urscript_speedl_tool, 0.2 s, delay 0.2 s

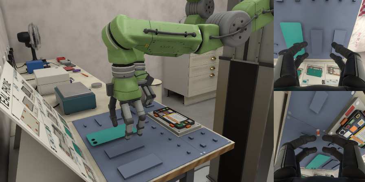R -2 328 756, 0 97 -24, 89 -11 -44, 13, tips 18 -14 130, 18 14 131, -18 14 131, -18 -14 131. L -39 279 512, 0 100 0, 49 0 -87, 64, tips 18 40 147, 18 -40 147, -18 -40 147, -18 40 147. Base. Camera 359, -1 32 95, 100 4 0

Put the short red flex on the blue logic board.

speedl(in_tool([-0.004, 0.002, 0.039, -0.03, 0.01, -0.07]), a=5) # right
rq_move(229) # right
set_thumb([0.000, 0.000, 0.000]) # right
set_index([0.000, 0.000, 0.000]) # right
set_middle([0.000, 0.000, 0.000]) # right
set_ring([0.000, 0.000, 0.000]) # right
speedl(in_tool([0.000, 0.000, 0.000, 0.00, 0.00, 0.00]), a=5) # left
rq_move(125) # left
set_thumb([0.000, 0.000, 0.000]) # left
set_index([0.000, 0.000, 0.000]) # left
set_middle([0.000, 0.000, 0.000]) # left
set_ring([0.000, 0.000, 0.000]) # left
set_base([0.000, 0.000, 0.00])
